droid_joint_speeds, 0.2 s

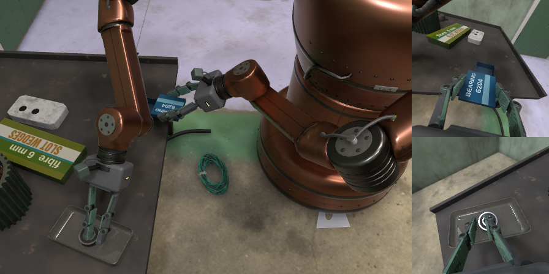R joints 39 79 -51 107 8 -30 -103, 755 -410 34, 68 8 -73, 13 -99 0, 23. L joints 95 -8 -110 90 -2 -49 -90, 355 -446 74, 19 -80 -57, -97 -23 1, 80. Torso joints 9. Camera 951 -13 861, -54 -29 -79, -47 88 0

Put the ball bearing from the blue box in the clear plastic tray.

[0.03, 0.19, 0.01, 0.19, 0.11, -0.05, 0.03, 0.84, 0.01, -0.01, 0.01, -0.01, 0.01, 0.00, 0.00, 0.44, 0.000]
